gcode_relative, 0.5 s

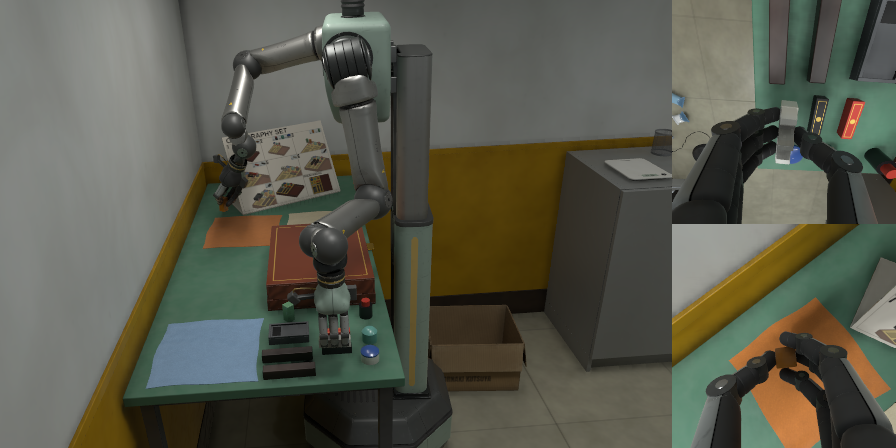R 508 -127 130, 44 -25 -86, -51 -86 0, 17, tips 0 -16 144, 23 5 147, 0 18 147, -23 0 144. L 123 610 86, 0 -1 -100, 6 -100 1, 13, tips 0 18 145, 23 -12 147, 0 -13 146, -23 -14 147. Base. Camera 79 1654 858, 2 -91 -42, -100 -1 -4

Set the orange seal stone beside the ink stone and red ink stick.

T1 G91 G1 X0.3 Y-0.2 Z-0.2 A0.0 B0.0 C0.0 S1.7
T2 G91 G1 X-4.8 Y0.1 Z-55.0 A0.0 B0.0 C0.0 S0.2
